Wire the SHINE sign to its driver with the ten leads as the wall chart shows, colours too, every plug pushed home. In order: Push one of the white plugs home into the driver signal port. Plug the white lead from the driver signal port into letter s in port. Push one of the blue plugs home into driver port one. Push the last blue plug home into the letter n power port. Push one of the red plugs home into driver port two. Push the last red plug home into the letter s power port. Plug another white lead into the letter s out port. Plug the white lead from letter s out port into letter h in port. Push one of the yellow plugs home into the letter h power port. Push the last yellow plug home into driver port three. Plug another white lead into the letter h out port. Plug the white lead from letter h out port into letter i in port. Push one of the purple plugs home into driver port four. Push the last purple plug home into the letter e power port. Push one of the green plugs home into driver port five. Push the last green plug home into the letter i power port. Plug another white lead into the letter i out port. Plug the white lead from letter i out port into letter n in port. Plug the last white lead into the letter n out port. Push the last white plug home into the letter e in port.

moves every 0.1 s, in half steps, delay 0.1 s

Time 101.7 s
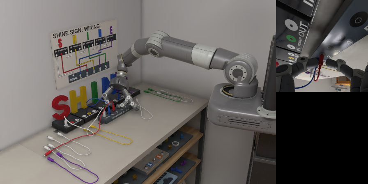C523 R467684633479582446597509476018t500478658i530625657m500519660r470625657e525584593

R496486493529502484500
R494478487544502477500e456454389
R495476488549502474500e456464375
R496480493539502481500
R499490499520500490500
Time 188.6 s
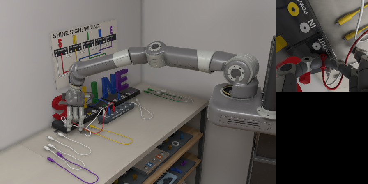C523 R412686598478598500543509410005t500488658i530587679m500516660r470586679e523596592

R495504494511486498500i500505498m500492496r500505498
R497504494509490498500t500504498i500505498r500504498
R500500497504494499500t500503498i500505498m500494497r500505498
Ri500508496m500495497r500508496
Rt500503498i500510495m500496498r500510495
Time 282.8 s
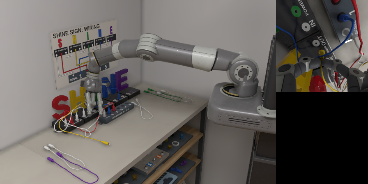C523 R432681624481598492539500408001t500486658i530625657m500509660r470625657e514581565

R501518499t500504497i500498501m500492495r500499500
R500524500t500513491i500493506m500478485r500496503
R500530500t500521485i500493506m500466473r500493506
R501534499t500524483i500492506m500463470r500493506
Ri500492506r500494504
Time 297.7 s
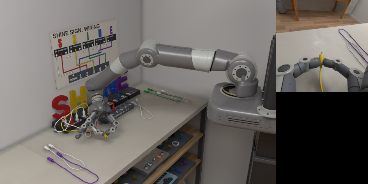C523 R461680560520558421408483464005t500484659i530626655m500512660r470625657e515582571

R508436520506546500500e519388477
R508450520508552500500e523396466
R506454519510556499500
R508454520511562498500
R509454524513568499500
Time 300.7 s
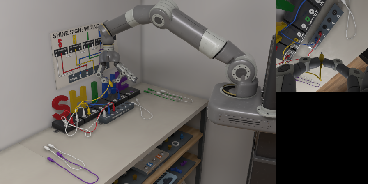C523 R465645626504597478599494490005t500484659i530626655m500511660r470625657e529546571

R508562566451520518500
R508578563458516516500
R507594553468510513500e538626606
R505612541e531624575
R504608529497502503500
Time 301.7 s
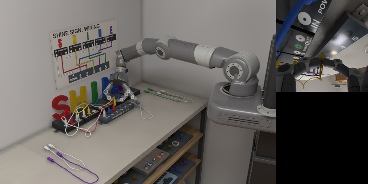C523 R469682643485581444597501476005t500484659i530626655m500511660r470625657e536589609

R530500489
R532500487
R523498490
R507496496
R494492503
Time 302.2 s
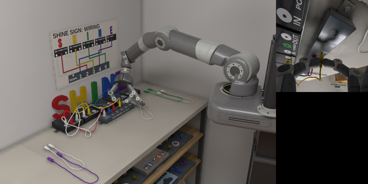C523 R475681640485582444597502476005t500484659i530626655m500511660r470625657e536579607

R484488506
R484488506
R493494504
hold
hold
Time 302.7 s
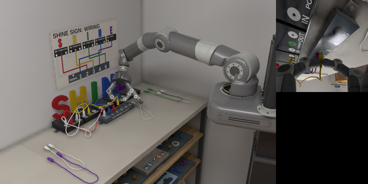C523 R472679641485582444597501476005t500484659i530626655m500511660r470625657e535582607

hold
R500508500500502503500
R501514499501502504500
R501514499
R499510499501500501500
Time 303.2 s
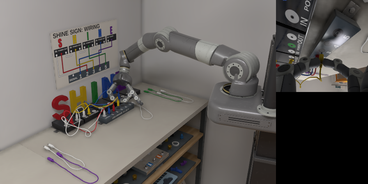C523 R473681641483582445597503475005t500484659i530626655m500511660r470625657e536581607

R500510500
R500510500
R500510500
R500512500
R500514500
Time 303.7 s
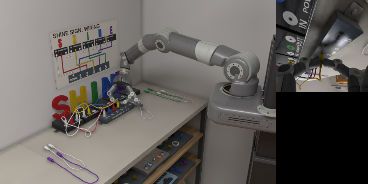C523 R472683641483582445597504475005t500484659i530626655m500511660r470625657e536583608

R500516500
hold
R503514500
R503510500
hold
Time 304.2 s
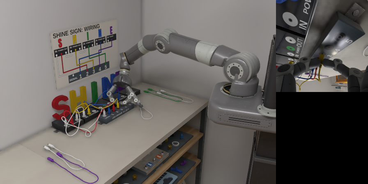C523 R472684641483582445597504475005t500483659i530626655m500511659r470625657e536584608

R503508500
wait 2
R503506500t500512492m500481489
Rt500499500m500499500r500501500
R501504499t500498500m500501500
R501502499t500497500m500503500
R500498500t500496500m500505500r500502498
R500496500504500499500t500495500m500507501
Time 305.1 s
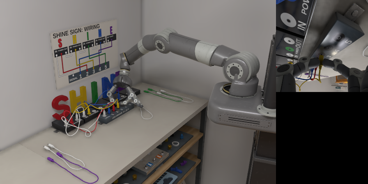C523 R473684641483582445597503475008t500481659i530626655m500512660r470622659e535583607

R499490496520500492500t500497499i500499501m500506500
R495482491539500486500m500504500
R495474488550500484500
R496476490549500482500i500499501
R500486497530500489500
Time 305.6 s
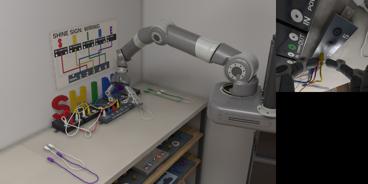C523 R472681640491595471597502476018t500478658i530626656m500519660r470622659e527564588

R500496500512500495500
Rt500501500r500504496
hold
Rt500505500m500496500r500503498
R499498499t500505500m500495500
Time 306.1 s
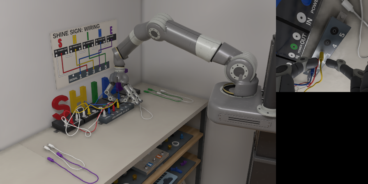C523 R472680640495598480597500476018t500478658i530625657m500519660r470622659e526562585

hold
Rt500504500m500495500
Rt500503500m500495500
R500502500t500503500m500495500
R501508501t500504500m500495500
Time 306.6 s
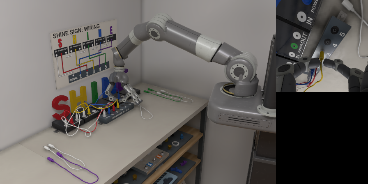C523 R472679640495598480597500476006t500484658i530625657m500512660r470624657e526562585

R503512500t500504500m500495500
R503516500t500504500m500500501
R501518499t500504497i500499501m500492495r500499501
R500524500t500513491i500496503m500478485r500494505
R500530500t500521485i500492506m500466473r500493506
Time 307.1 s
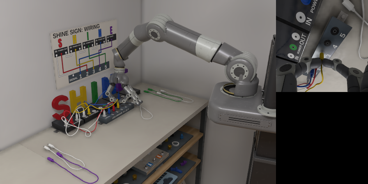C523 R472681640494598480597501476001t500487657i530625657m500511660r470624657e526564585

R501532499t500523483i500492506m500463470r500492506
R503526497t500523484i500492506r500492506
Ri500492506r500492506
R503520497500500497500i500492505r500492505
R503516497i500492505r500492505
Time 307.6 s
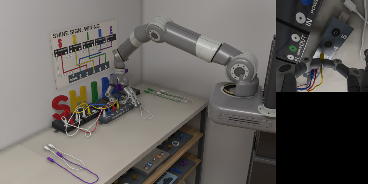C523 R472683640494598480597501476001t500487657i530612666m500511659r470612667e525564586

Ri500492505r500492505
Ri500492505r500492505
Ri500492505r500492505
Ri500492504r500492504
R502516496m500463471r500495502
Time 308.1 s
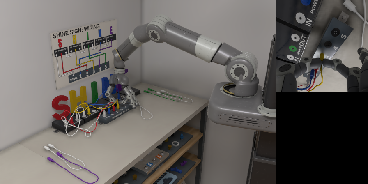C523 R472682640494598480597501476001t500487657i530600674m500511660r470600674e525564586

R502514496t500515489i500504498m500473480r500504497
R502510496t500500497i500517490m500495494r500517490
R502508496t500488502i500522486m500512500r500526483
R500504497t500485503i500520486m500516501
Rt500484504i500514489m500517503r500512491
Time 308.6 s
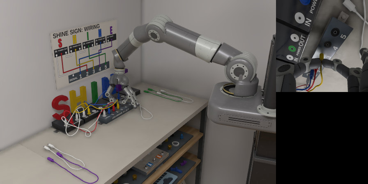C523 R472683640495598480597500476009t500482657i530614665m500514658r470616664e525564585

R500494500t500492500m500508501r500505496
R504470504t500498499i500503497m500502500
R507440510t500501499r500501499
R518412519504498499500
R533396530510494496500
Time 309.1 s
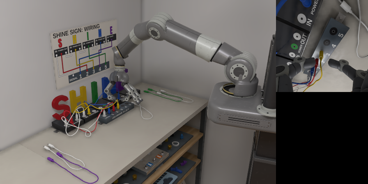C523 R473674642495598481597500476030t500472658i530624657m500526660r470624657e528557584

R546396539520490492500
R560408548529486487500
R572424556538480485500
R581442562543476485500
R590462566550474487500
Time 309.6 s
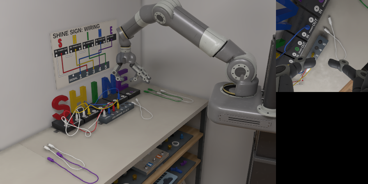C523 R489649655504600507599497489030t500473658i530624657m500525660r470625657e534539572

R595480568552474488500
R588496563549476491500
R578508559546476494500
R574520554544478495500
R568528551540480496500
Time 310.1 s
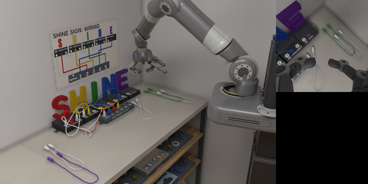C523 R510646672505589546599491508030t500473658i530624657m500525660r470625657e537531562

R564536550538480498500
R561544550535480500500
R559554547534480502500
R556564544532482503500
R548584543527484503500
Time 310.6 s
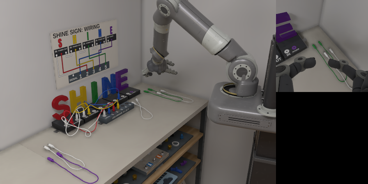C523 R529657688492566575596484524030t500473658i530624657m500525660r470625657e535538574

R539602543521488502500
R525594531513492502500
R512572516
R504540504
R501516501
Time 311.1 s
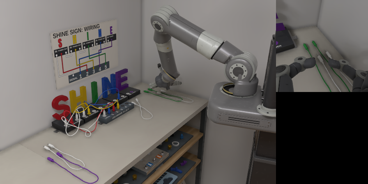C523 R536679696485556581594482529030t500473658i530625657m500525660r470625657e530557589

R500504500
hold
R500502500
R499518517
R498540540499502499500
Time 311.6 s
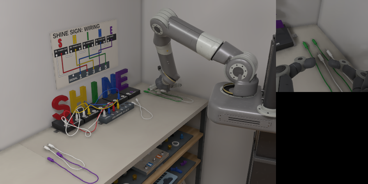C523 R536681698485556582594482529030t500473658i530625657m500525660r470625657e530559590

R499552544
R499552531
R499540517
R500530508e497534506
R501522504
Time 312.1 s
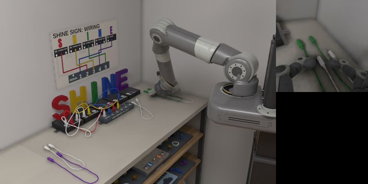C523 R536693706486557581594482528030t500473658i530625657m500525660r470625657e530572597

R499512501
R501508501
R501508501
hold
hold
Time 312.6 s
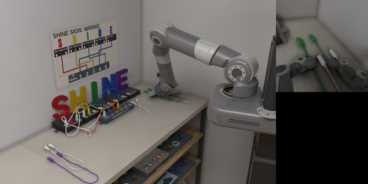C523 R535694706486557581594482529029t500474657i530625657m500525660r470625657e530573597

Rt500503501m500495500
hold
Rt500503501m500495500
Rt500503500m500495500
Rm500495500
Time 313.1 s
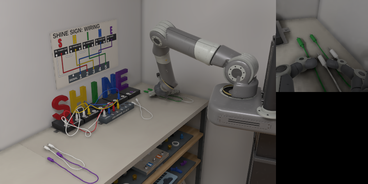C523 R535694706485557581594483529021t500476657i530625657m500520660r470625657e530573597

Rt500503500m500495500
Rt500504501m500495500
Rm500501500
Rt500504500
Rt500504500
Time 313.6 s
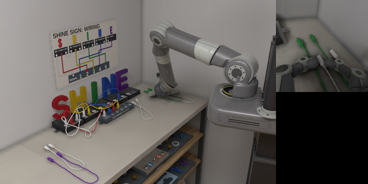C523 R535694706486557581594482529014t500480658i530625657m500517660r470625657e530573597

Rt500504500
Rt500504500
Rt500504500
Rt500504500
hold
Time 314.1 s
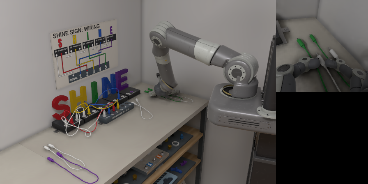C523 R535695706486557581594482529011t500484657i530625657m500518660r470625657e530573597

Rt500503500
Rt500503500
Rt500503500
Rt500501499i500499502m500495498r500498502
Rt500501499i500497503r500496503
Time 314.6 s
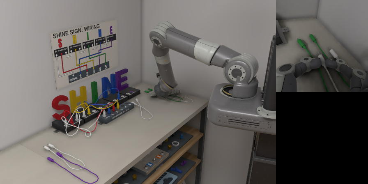C523 R535695706486557581594482529008t500487657i530624657m500518660r470625657e530573597

Ri500496504m500494498r500495504
Rt500502499i500495504m500495498r500496503
Ri500495504m500494498r500497503
Rt500503498m500494497r500496503
Rt500504498i500497502m500493497r500496503
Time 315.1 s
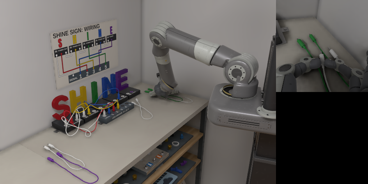C523 R535695706486556581594482529006t500486657i530618662m500515660r470619662e530574597

Rt500505498i500497502m500492496
Rm500491496r500498501
Rt500506497i500498501m500490495r500498501
hold
Rt500507496i500499501m500489494r500498502
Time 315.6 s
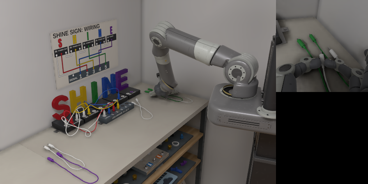C523 R535695706486556581594482529006t500486657i530614665m500515660r470615664e530574597

hold
Rt500508496i500498501m500487493r500498502
hold
Rt500509495i500498502m500486492r500497502
hold
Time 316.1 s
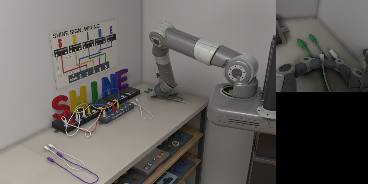C523 R535695706486556581594482529006t500486657i530612666m500515660r470614665e530574597

Rt500510494i500498501m500484491r500497502
hold
Rt500511494i500498501m500483491r500496502
Rm500482490r500496503
hold
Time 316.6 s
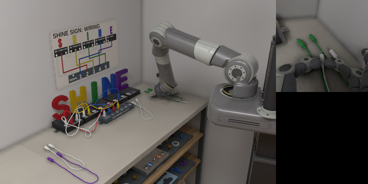C523 R535695706486556581594481529006t500486658i530610668m500515660r470612666e530574597

Rt500513493i500498501m500481489r500496503
Rt500513492i500498501m500480488
hold
Rt500514490i500499501m500478487
hold
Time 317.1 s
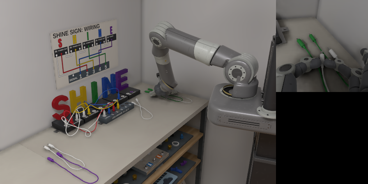C523 R535694706487556581594481529005t500486658i530608669m500515660r470612667e529574596

hold
Rt500516490i500498501m500477486r500496503
Rt500516489i500498501m500476485r500495503
hold
Rt500517488i500498501m500475484r500496502
Rt500518488m500474483r500495503
